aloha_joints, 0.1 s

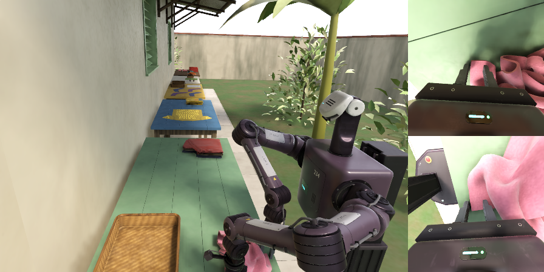R joints 110 -4 -121 122 -54 -2 121, 273 18 815, 5 0 -100, 100 0 5, 32. L joints 105 39 -126 110 -59 4 -40, 433 169 814, -2 -5 -100, -30 -95 6, 33. Torso joints 681. Base. Camera 575 812 1625, -4 -94 -35, -100 3 3
[1.831, 0.688, -2.190, 1.911, -1.036, 0.076, -0.704, 0.30, 1.914, -0.069, -2.114, 2.137, -0.945, -0.038, 2.112, 0.29, 0.681, 0.000, 0.000, 0.000]

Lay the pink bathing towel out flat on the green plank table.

[1.822, 0.681, -2.189, 1.903, -1.041, 0.073, -0.704, 0.28, 1.908, -0.068, -2.121, 2.130, -0.940, -0.037, 2.103, 0.29, 0.681, 0.000, 0.000, 0.000]
